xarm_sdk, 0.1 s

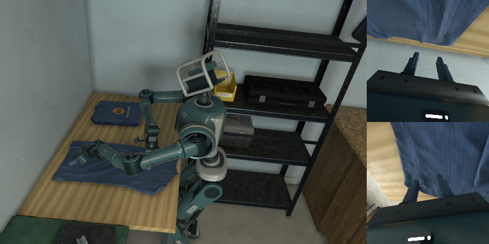R 284 121 895, 3 23 -97, 1 -97 -23, 45. L 698 143 892, 76 -9 -64, 13 99 1, 44. Base. Camera 136 1354 2025, -1 -83 -55, -99 -5 9
right.set_servo_cartesian([284.1, 120.8, 895.2, -166.9, -1.6, 0.1])
right.set_gripper_position(345)
left.set_servo_cartesian([698.2, 142.9, 892.4, 179.2, 50.3, 171.9])
left.set_gripper_position(339)
base.move(0.0, 0.0, 0.0)

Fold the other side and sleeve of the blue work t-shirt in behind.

right.set_servo_cartesian([262.9, 143.4, 889.6, -165.5, -0.2, -0.3])
left.set_servo_cartesian([714.0, 141.1, 885.9, 179.8, 51.6, 172.4])
